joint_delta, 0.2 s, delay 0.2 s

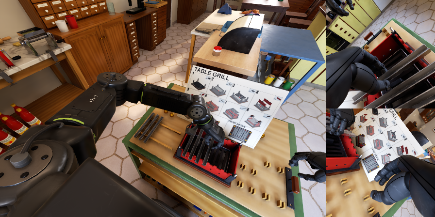R joints 109 86 -121 130 73 -37 14, 434 -261 214, 9 6 -99, 81 58 11, 18, tips 13 24 104, 20 55 106, 6 55 106, -8 34 55, -18 33 49. L joints 73 33 -95 103 88 -43 -23, 440 -15 122, 0 -4 -100, -5 100 -4, 10, tips 12 -28 104, 20 -50 106, 6 -51 105, -9 -36 47, -18 -35 43. Torso joints 733. Base. Head 29 49. Camera 121 37 641, 57 33 -75, 49 -87 0

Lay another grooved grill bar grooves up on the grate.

Rt500500500m500499500r500500499l500500499 L488496497489495508491490t502491498i499507498m500504498r500500500l500500500 B500500500
